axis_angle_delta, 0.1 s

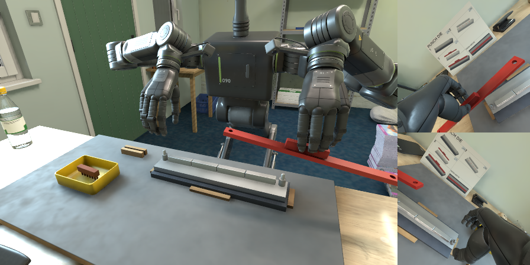R 577 -43 953, 2 3 -100, 100 5 2, 60, tips 15 9 124, 22 84 125, 4 84 125, -13 84 122, -27 87 109. L 596 278 968, 0 3 -100, -100 1 0, 8, tips 15 -34 124, 21 -57 125, 4 -57 125, -12 -54 122, -27 -53 109. Base. Camera 1040 257 1190, -82 -38 -43, -41 91 -4

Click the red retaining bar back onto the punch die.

right position: -0.4 -5.1 0.6; rotation: -0.41 0.91 0.04 0.3; gripper: 6.0; thumb: 0.0 0.0 0.0; index: 0.0 -0.1 0.0; middle: 0.0 0.0 0.0; ring: 0.0 -0.1 0.0; little: 0.0 0.0 0.0
left position: -0.3 -4.9 -0.7; rotation: 0.96 -0.21 -0.16 2.8; gripper: 0.0; thumb: 0.1 -1.1 -0.3; index: -0.1 0.7 -0.2; middle: 0.0 0.5 -0.2; ring: 0.0 -0.1 0.1; little: -0.1 -0.1 0.0
base: 0.0 0.0 0.0
